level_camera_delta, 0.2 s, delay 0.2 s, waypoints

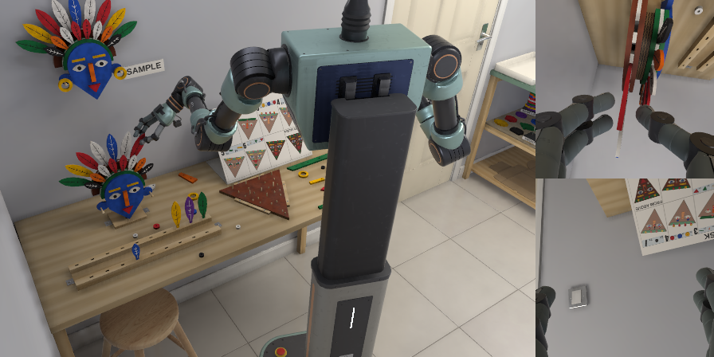R 339 753 1666, -35 60 71, -93 -12 -36, 126, tips 0 -75 146, 12 74 147, -12 74 147. L -422 903 1484, -71 62 -35, 52 11 -85, 20, tips 0 19 145, 12 -17 147, -12 -18 146. Base. Camera 1979, 1 58 81, 100 -1 0

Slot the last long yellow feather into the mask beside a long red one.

R501500500499500501500i500500500m500500500 L552490496510502481503t500502500i500498500m500500500 B500500500
